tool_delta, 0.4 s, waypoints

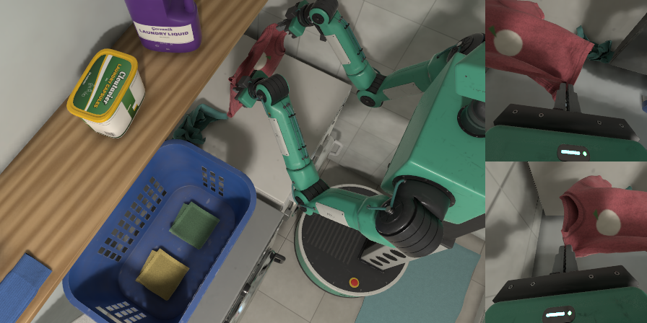R 114 1085 933, -56 75 34, -40 12 -91, 2. L -35 1084 682, -49 72 48, -56 16 -82, 3. Base. Camera 1403, -2 93 36, 100 2 0

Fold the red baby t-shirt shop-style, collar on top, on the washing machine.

R490498520500502497498 L491503520500502499497 B500500500
